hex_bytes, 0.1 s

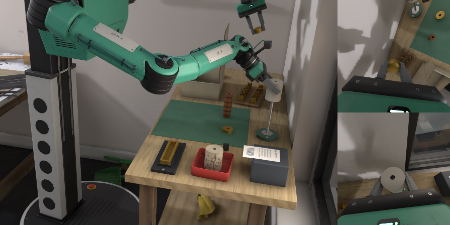R 413 513 1374, 75 65 -13, -17 0 -99, 56. L 379 362 1631, 41 91 -2, -91 41 5, 33. Base. Camera 716, 2 42 91, 100 -4 0

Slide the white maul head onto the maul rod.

753800893800800800964800800800800800800C77800800800
